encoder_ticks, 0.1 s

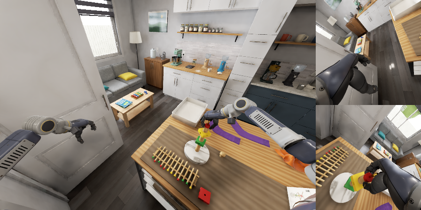R joints 59 80 -85 68 105 -66 -50, 568 -313 1200, -1 -1 -100, 61 79 -1, 22, tips 14 29 124, 25 66 125, 6 65 125, -10 40 63, -21 39 56. L joints 84 74 -83 95 75 -60 -3, 495 400 1213, 2 3 -100, -98 20 -1, 74, tips 15 -2 124, 24 -91 125, 7 -91 126, -10 -40 66, -21 -39 60. Torso joints 836. Base. Head 0 37. Camera 120 0 1711, 79 0 -61, 0 -100 0
2717,2954,1084,2817,3248,1301,1479,22,14,29,124,25,66,125,6,65,125,-10,40,63,-21,39,56,3003,2891,1103,3131,2898,1364,2013,74,15,-2,124,24,-91,125,7,-91,126,-10,-40,66,-21,-39,60,836,0,0,2048,2048,2472

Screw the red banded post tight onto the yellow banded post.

2771,2981,1019,2949,3119,1444,1814,7,17,44,119,23,56,123,6,57,122,-10,40,60,-20,39,55,3002,2890,1101,3129,2896,1366,2013,74,15,-2,124,24,-92,125,7,-91,126,-10,-40,66,-22,-39,59,837,0,0,2048,2049,2472
